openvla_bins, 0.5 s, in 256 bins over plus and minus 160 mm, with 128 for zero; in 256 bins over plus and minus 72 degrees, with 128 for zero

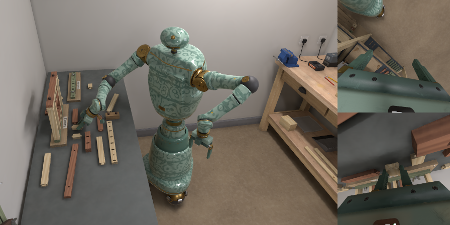R -560 84 1742, -69 62 38, 10 60 -79, 31. L 172 215 1563, -7 80 59, 76 43 -49, 110. Base. Camera 2021, 7 -80 -60

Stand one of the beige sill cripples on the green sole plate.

150 66 184 135 122 98 0 128 128 128 128 128 128 255 128 128 128
